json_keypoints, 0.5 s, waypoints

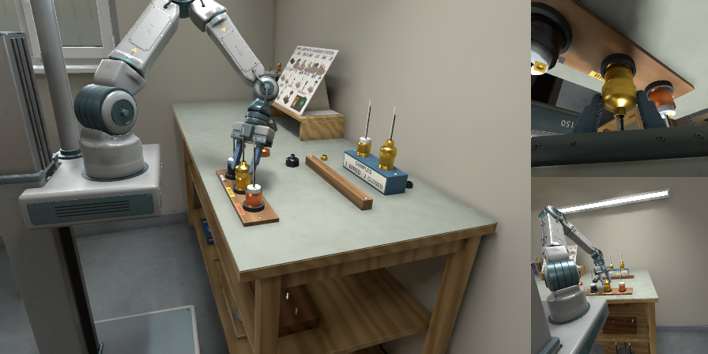R 395 -51 80, -35 -36 -86, 71 -70 0, 46. Base. Camera 215 -931 432, 25 89 -39, 97 -26 2
{"arm": {"points": [437.7, -8.0, 184.0, 371.9, -28.2, 80.3, 419.0, -74.3, 80.3]}, "base": [0.0, 0.0, 0.000]}

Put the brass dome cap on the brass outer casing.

{"arm": {"points": [437.5, -9.3, 184.0, 375.9, -32.7, 80.0, 415.4, -71.4, 80.0]}, "base": [-0.1, 0.0, 0.000]}
